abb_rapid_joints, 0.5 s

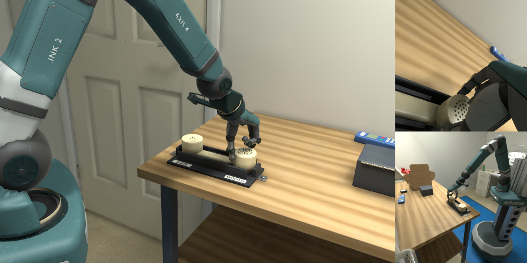R joints -13 21 120 2 0, 564 136 60, 1 0 -100, 97 23 1, 32, tips 16 13 124, 17 77 126, 7 45 79. Torso joints 529. Base. Camera 105 -577 480, 39 83 -40, 91 -42 1
MoveAbsJ [-13.3,20.7,120.2,1.8,0.1], vmax, fine, tool0;
g_MoveTo 32.4;
Set_thumb [15.6,13.4,124.4];
Set_index [16.9,76.6,125.6];
Set_middle [6.6,45.0,79.3];
Set_torso [529.0];
Set_base [0.0,0.0,0.0];

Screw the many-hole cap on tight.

MoveAbsJ [-12.6,20.6,120.3,1.8,0.2], vmax, fine, tool0;
g_MoveTo 43.1;
Set_thumb [16.7,6.6,124.5];
Set_index [12.8,83.8,125.6];
Set_middle [6.5,45.1,79.4];
Set_base [0.1,0.0,-0.1];
